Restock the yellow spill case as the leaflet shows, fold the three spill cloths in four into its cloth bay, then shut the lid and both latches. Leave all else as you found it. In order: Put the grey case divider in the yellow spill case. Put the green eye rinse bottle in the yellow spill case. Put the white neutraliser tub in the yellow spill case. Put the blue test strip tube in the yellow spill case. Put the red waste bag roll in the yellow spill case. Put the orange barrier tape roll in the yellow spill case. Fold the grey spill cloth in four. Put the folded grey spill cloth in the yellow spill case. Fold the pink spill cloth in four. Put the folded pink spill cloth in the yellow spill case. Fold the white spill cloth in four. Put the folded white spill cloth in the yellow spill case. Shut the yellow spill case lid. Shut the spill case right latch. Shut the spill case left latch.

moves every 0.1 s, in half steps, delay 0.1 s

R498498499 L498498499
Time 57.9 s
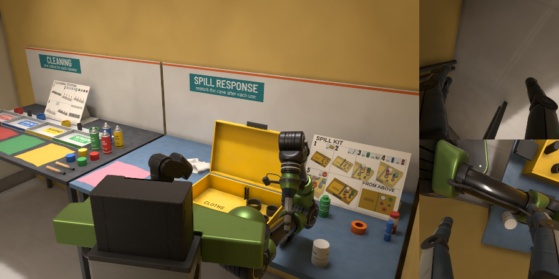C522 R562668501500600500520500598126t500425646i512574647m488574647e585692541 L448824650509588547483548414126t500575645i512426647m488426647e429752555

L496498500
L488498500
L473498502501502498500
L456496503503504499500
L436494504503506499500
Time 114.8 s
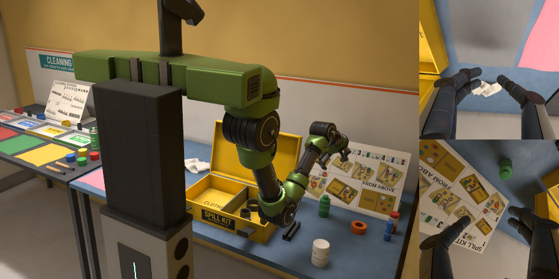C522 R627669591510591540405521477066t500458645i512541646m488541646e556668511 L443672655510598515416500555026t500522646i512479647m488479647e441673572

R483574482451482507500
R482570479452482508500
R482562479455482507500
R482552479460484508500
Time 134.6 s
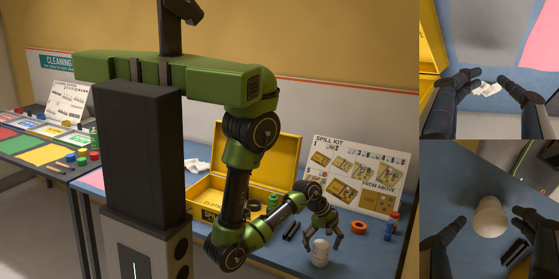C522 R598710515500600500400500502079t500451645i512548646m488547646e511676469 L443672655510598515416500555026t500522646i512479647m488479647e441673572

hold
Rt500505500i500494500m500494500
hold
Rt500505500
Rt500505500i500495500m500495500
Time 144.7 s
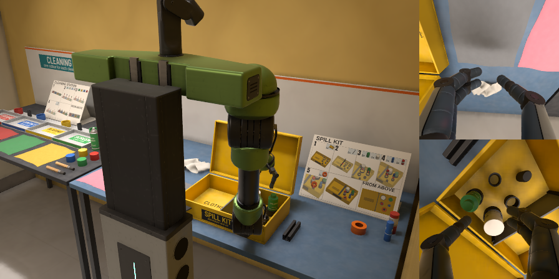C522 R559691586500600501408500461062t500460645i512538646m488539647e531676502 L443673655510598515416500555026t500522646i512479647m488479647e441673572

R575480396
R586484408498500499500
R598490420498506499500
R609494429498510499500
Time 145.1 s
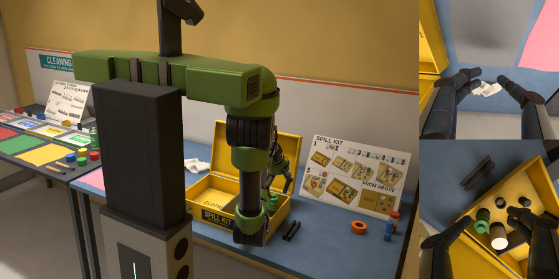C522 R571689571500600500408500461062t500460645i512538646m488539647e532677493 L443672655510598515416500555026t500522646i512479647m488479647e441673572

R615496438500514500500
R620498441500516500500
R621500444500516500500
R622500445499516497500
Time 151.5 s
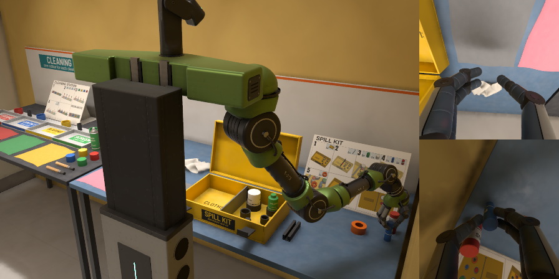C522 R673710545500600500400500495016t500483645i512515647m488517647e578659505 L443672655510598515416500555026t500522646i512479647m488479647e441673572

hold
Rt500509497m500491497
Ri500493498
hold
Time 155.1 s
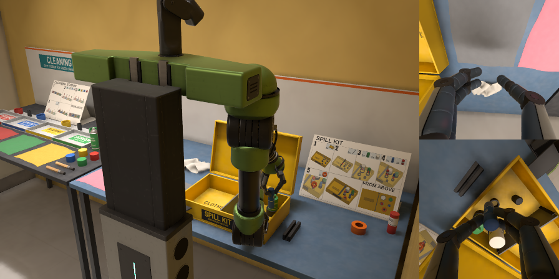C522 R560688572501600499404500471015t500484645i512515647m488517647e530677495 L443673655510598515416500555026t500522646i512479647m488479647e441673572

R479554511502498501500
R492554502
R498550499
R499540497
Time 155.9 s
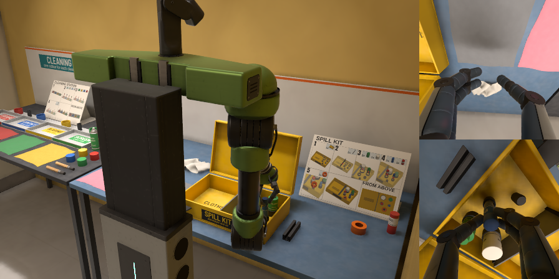C522 R557700574500600500404500471015t500484645i512515647m488517647e529678490 L443673655510598515416500555026t500522646i512479647m488479647e441673572

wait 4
R502500497
hold
hold
hold
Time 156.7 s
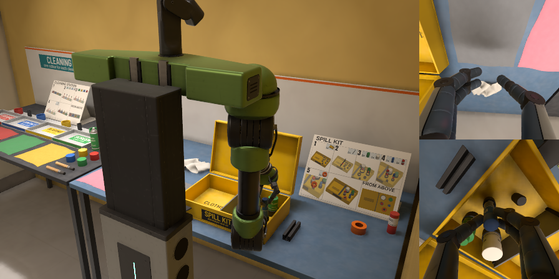C522 R557700574500600500404500471015t500484645i512515647m488517647e529678490 L443673655510598515416500555026t500522646i512479647m488479647e441673572

Rt500511496i500490496m500487495
hold
hold
R499500497
hold
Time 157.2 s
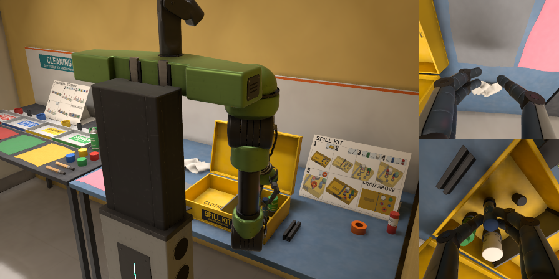C522 R557700574500600500404500471015t500483645i512515646m488517647e529678490 L443673655510598515416500555026t500522646i512479647m488479647e441673572

R498506496
R498510496
R498516496
R499520497
R499524497
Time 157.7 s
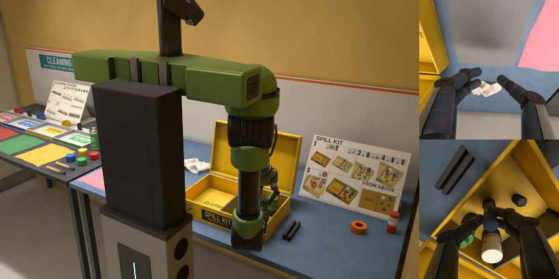C522 R557702573500600500404500471015t500483645i512515646m488517647e529678488 L443673655510598515416500555026t500522646i512479647m488479647e441673572

R501524498
R501524498
R501522498
R499520497
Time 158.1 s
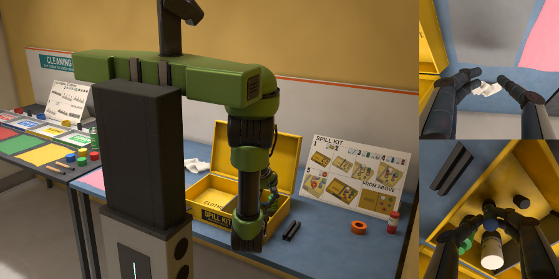C522 R557706573500600500404500471015t500483645i512515646m488517647e529678487 L443673655510598515416500555026t500522646i512479647m488479647e441673572

R499518497
R499514497
R499510497
R499508497
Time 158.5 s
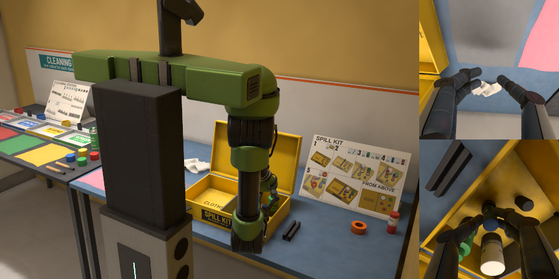C522 R557708573500600500404500471015t500483645i512514646m488517646e529678486 L443672655510598515416500555026t500522646i512479647m488479647e441673572

hold
hold
Rt500509497i500494497m500492497
Rt500503499i500498499m500497499
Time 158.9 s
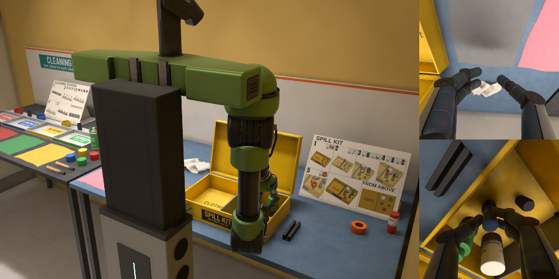C522 R557708574500600500404500471015t500483645i512514646m488516646e529678486 L443673655510598515416500555026t500522646i512479647m488479647e441673572

Rt500499500i500501500m500501500
Rt500498500i500502500m500502500
Rt500497500i500504500m500503500
Rt500496500i500505500m500504500
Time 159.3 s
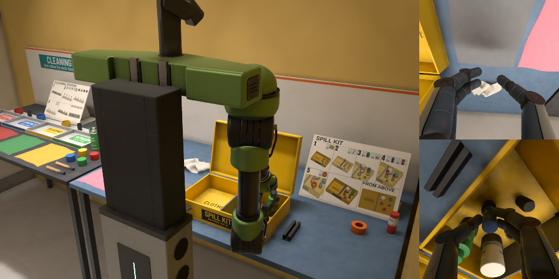C522 R557709573500600500404500471019t500480645i512515646m488518646e529678486 L443673655510598515416500555026t500522646i512479647m488479647e441673572

Rt500488500i500514501m500512500
Rt500486500i500516501m500515500
Ri500514501
Rm500507500
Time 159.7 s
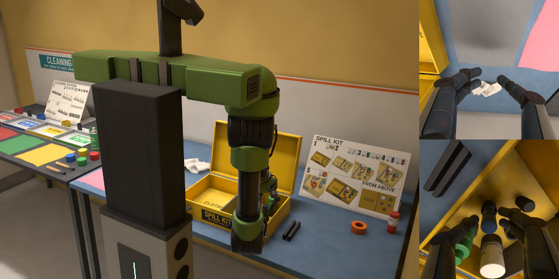C522 R557709573500600500404500471044t500469645i512529646m488530646e529678486 L443672655510598515416500555026t500522646i512479647m488479647e441673572

hold
Rt500499500
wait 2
R499492497
R499484497
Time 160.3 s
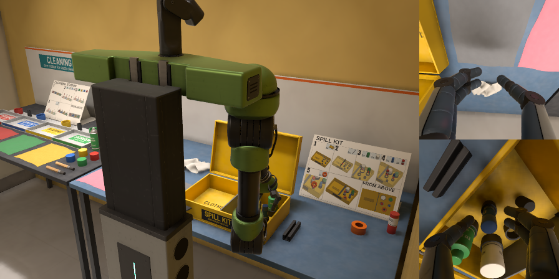C522 R557709573500600500404500471052t500465645i512534647m488534646e529678486 L443673655510598515416500555026t500522646i512479647m488479647e441673572

R501470498
R501458498
R505446496
R514438492
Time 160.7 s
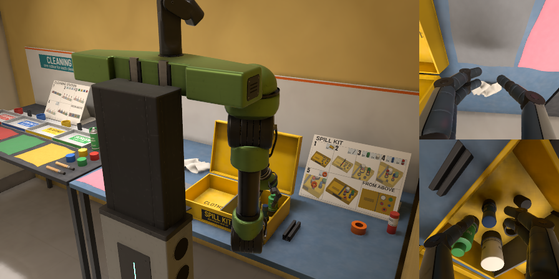C522 R557704573500600500404500471052t500465645i512534647m488534646e529678488 L443673655510598515416500555026t500522646i512479647m488479647e441673572

R533442485500502500500
R553450476500504500500
R578464466500506500500
R597474459500506500500
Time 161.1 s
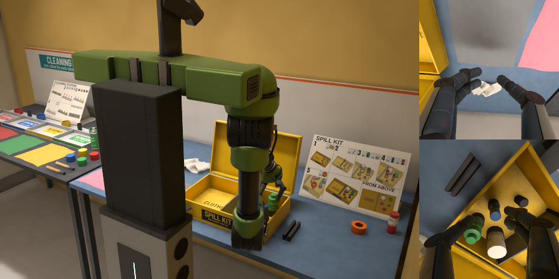C522 R564695571500600500404500472052t500465645i512534647m488534646e530678490 L443673655510598515416500555026t500522646i512479647m488479647e441673572

R613480456500506500500
R620484455500506500500
R624488457500508500500
R625492463499508497500
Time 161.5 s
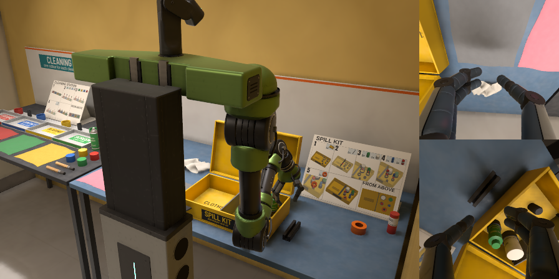C522 R581693564499600500403499475052t500465645i512534647m488534646e533678491 L443672655510598515416500555026t500522646i512479647m488479647e441673572

R627494467499510497500
R627494471499510497500
R629494472501510498500
R629496475501510498500
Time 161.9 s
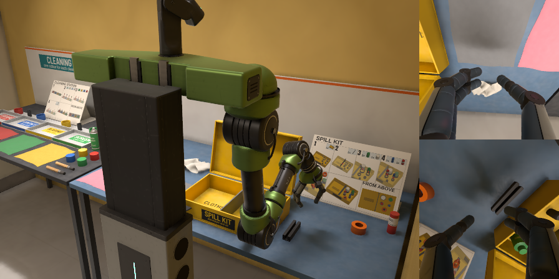C522 R601692560499600500402499480052t500465645i512534647m488534646e539676495 L443673655510598515416500555026t500522646i512479647m488479647e441673572

R629496475501510498500
R629496475499512497500
R629496475500512500500
R629496475500512500500
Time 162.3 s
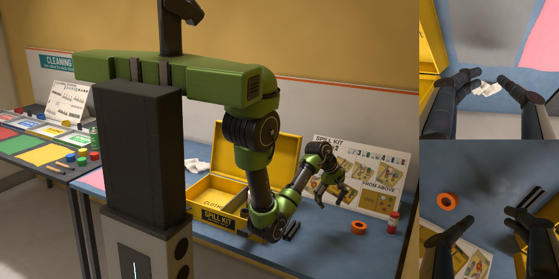C522 R621692557499600500401499486052t500465645i512534647m488534646e548674500 L443672655510598515416500555026t500522646i512479647m488479647e441673572

R630496478501510498500
R629496480499510497500
R628500484499510497500
R629504491501510498500
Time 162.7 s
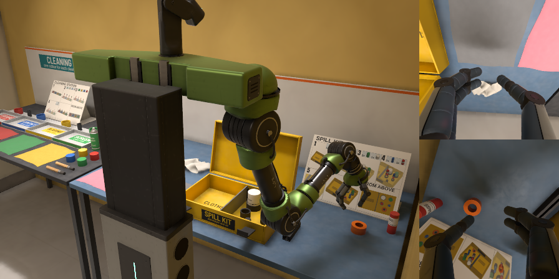C522 R641692554499600500400499492052t500465645i512534647m488534646e560669505 L443672655510598515416500555026t500522646i512479647m488479647e441673572

R628508500501508498500
R628510507501508498500
R627512512
R625514515501506498500
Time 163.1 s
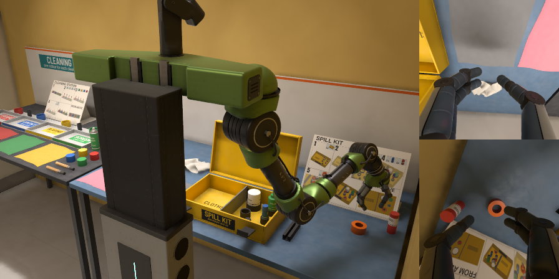C522 R662693555499600500400499496052t500465645i512534647m488534646e574661509 L443672655510598515416500555026t500522646i512479647m488479647e441673572

R616514514501506498500
R603512513501506498500
R579508510
R555504506499504497500
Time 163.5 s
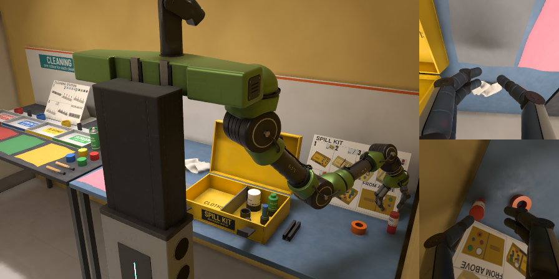C522 R679696557499600500400499499052t500465645i512534647m488534646e587649514 L443672655510598515416500555026t500522646i512479647m488479647e441673572

R531500503
hold
hold
R498500499501500498500
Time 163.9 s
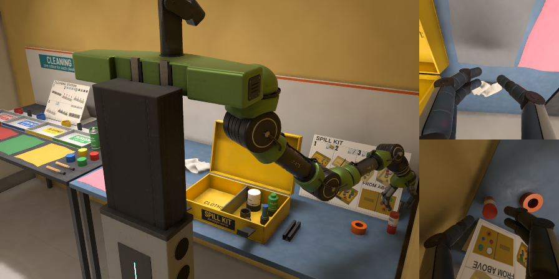C522 R683696557499600500400499500052t500465645i512534647m488534646e590646515 L443672655510598515416500555026t500522646i512479647m488479647e441673571

hold
hold
R497506501
R499514502
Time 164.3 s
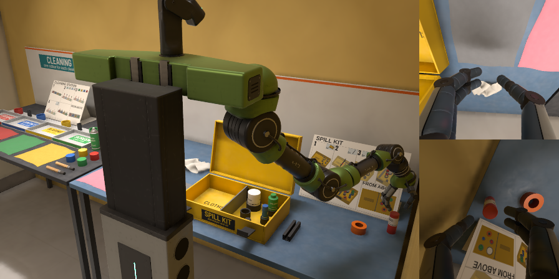C522 R683696557500600500400500500052t500465645i512534647m488534646e590646515 L443672655510598515416500555026t500522646i512479647m488479647e441673572

R498526503
R498534503
R498536503
R497536501
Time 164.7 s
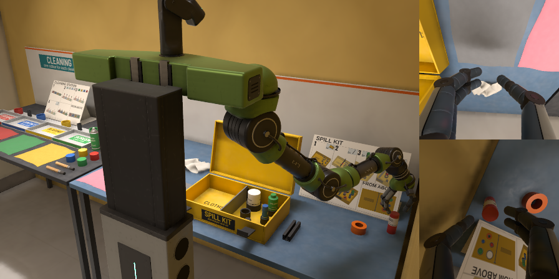C522 R683701558500600500400500500052t500465645i512534647m488534646e590646515 L443672655510598515416500555026t500522646i512479647m488479647e441673572

R497534501
R498532499
R497528498
R498522499
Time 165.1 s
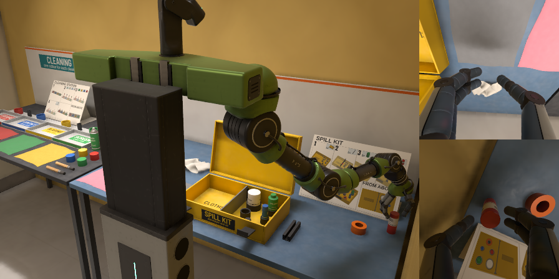C522 R683707558500600500400500500052t500465645i512534647m488534646e590645515 L443672655510598515416500555026t500522646i512479647m488479647e441673572

hold
R498506499
hold
hold
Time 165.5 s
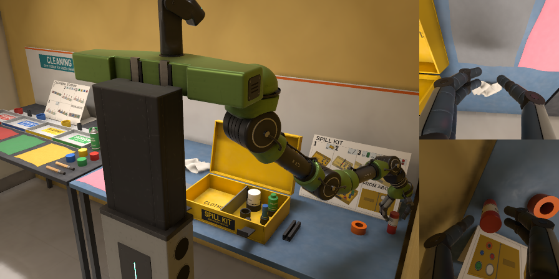C522 R683709558500600500400500500052t500465645i512534647m488534646e590645515 L443672655510598515416500555026t500522646i512479647m488479647e441673572

hold
hold
hold
R496496500
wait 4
Rt500505500i500495500m500495500
hold
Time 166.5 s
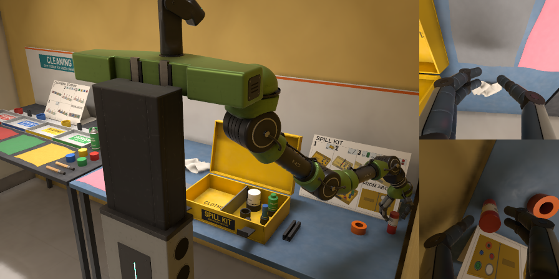C522 R683709558500600500400500500051t500465645i512534647m488533646e590645515 L443672655510598515416500555026t500522646i512479647m488479647e441673572

Ri500495500
Rt500505500i500495500m500495500
Rt500505500i500494500m500495500
Rt500505500
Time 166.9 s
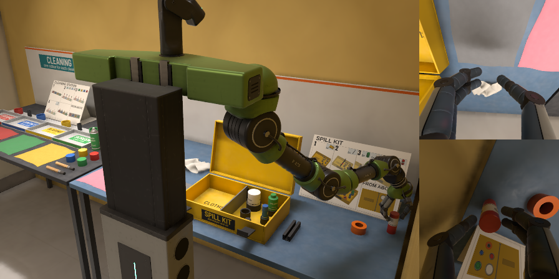C522 R683709558500600500400500500038t500472645i512527647m488527646e590645515 L443672655510598515416500555026t500522646i512479647m488479647e441673572

Rt500505500i500495500m500496500
Rt500505500i500494500m500496500
Rt500505500m500496500
Rt500502500i500494500m500496500
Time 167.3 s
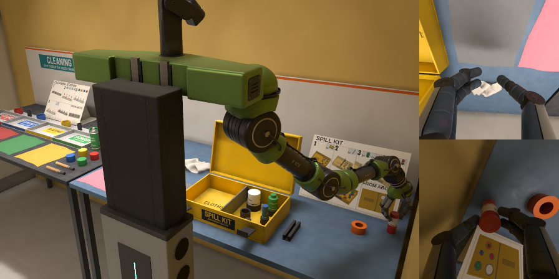C522 R683709558500600500400500500028t500477646i512522647m488522646e590645515 L443672655510598515416500555026t500522646i512479647m488479647e441673572

Rt500499500i500500499m500496500
Rt500503499i500497499m500499500
Rt500509497i500494498m500496499
Rt500514496i500490498m500494498
Rt500510497i500492498m500494498
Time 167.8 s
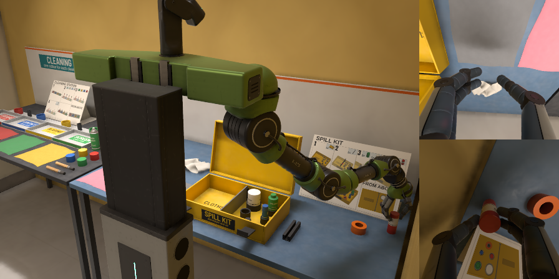C522 R683709558500600500400500500026t500478645i512521647m488522647e590645515 L443672655510598515416500555026t500522646i512479647m488479647e441673572

hold
Ri500491497
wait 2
R498492499
R497484498
